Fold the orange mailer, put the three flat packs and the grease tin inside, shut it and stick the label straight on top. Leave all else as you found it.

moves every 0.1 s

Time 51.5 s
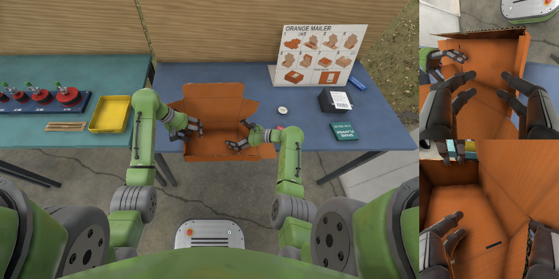C560 R525675359419547536533485593091t518447647i518554646m482553647r482446647e553628266 L481660349552585504415552498043t519528646i518469646m482469647r482522644e448624273 E500560

Rr500514501 Lt500504500r500513503
L501509498r500515503
L501491497497500499500t500505501r500516504
Rr500515501 L502476498497500502500r500517504
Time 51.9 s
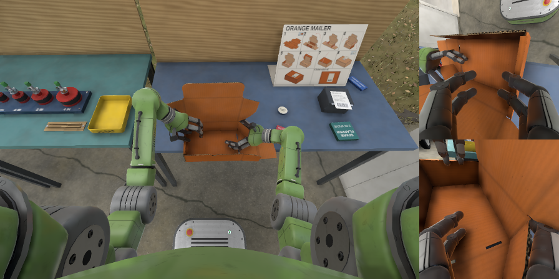C560 R525675359419547536533485593091t518447647i518554646m482553647r482446647e553628265 L481658348552586503414552498046t519531646i518469646m482469647r482529647e448623272 E500560

L510487503498500514500t500501500r500510501
Ri500482501 L520512507498500527500t500499500r500497499
L526528509498500534500r500493498
L525534508499500533500t500499500
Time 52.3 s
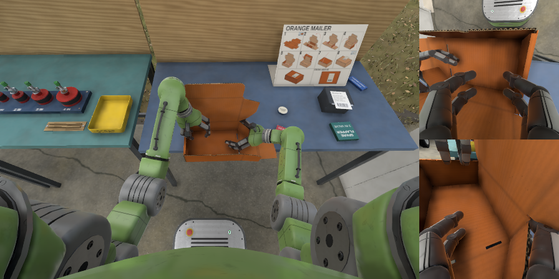C560 R525675359420547537533484593090t518447647i518553646m482553646r482446647e553628265 L488661351521598500402521497046t519531647i518469646m482469647r482534647e456620279 E500560

Rr500516501 L517541505500500522500t500499500
L507545502501500510500r500498500
Ri500484502r500517501 L500536501e502517498
Re498502495 L498522500e499513497
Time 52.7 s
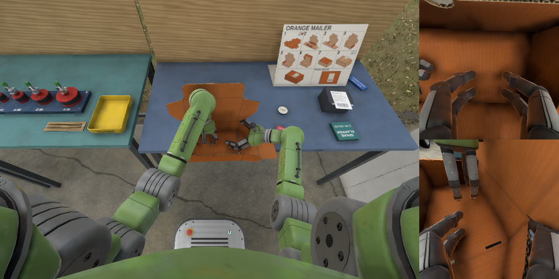C560 R525674359420547537533484593090t518447647i518552646m482553646r482446646e553628264 L492677352500600500400500497046t519531647i518469646m482469647r482531647e462623281 E500560

L499515500
Rr500517501 L500512500
L499510499
L499510499
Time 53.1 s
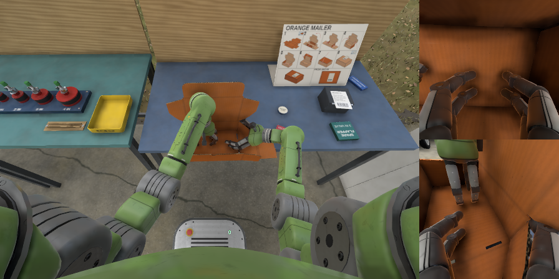C560 R525675359419547536533485593091t518447647i518554647m482553646r482446647e553626266 L492680353500600502400500497046t519531647i518469646m482470646r482531646e462625282 E500560

Rr500518501 Li500500501
hold
R498513495t500503500i500491502m500496501r500512501
R503505500t500508500i500498500m500499500r500511500 Li500500501
R510497505505498493500t500511500i500499500m500499500r500513500
